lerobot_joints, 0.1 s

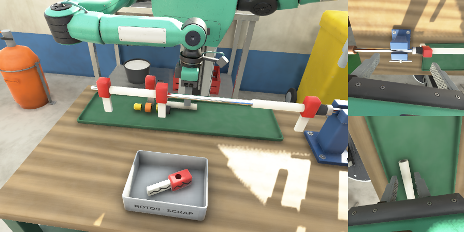R joints 82 10 -90 109 -99 91 0, 429 73 45, 1 0 -100, 99 17 1, 36. L joints 140 71 -126 102 107 -99 28, 507 473 264, 0 0 -100, 0 -100 0, 110. Torso joints 549. Camera 1035 194 454, -76 -21 -62, -29 96 3
{"right_j1.pos": 81.5, "right_j2.pos": 9.6, "right_j3.pos": -90.3, "right_j4.pos": 109.0, "right_j5.pos": -99.4, "right_j6.pos": 91.2, "right_j7.pos": -0.3, "right_grip.pos": 33, "left_j1.pos": 140.4, "left_j2.pos": 71.2, "left_j3.pos": -126.2, "left_j4.pos": 102.5, "left_j5.pos": 106.9, "left_j6.pos": -98.8, "left_j7.pos": 27.6, "left_grip.pos": 100, "t1.pos": 548.8}

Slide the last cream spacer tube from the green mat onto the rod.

{"right_j1.pos": 81.1, "right_j2.pos": 9.5, "right_j3.pos": -90.7, "right_j4.pos": 108.8, "right_j5.pos": -100.0, "right_j6.pos": 90.8, "right_j7.pos": -0.3, "right_grip.pos": 33, "left_j1.pos": 140.4, "left_j2.pos": 71.2, "left_j3.pos": -126.2, "left_j4.pos": 102.4, "left_j5.pos": 106.9, "left_j6.pos": -98.8, "left_j7.pos": 27.6, "left_grip.pos": 100, "t1.pos": 548.7}
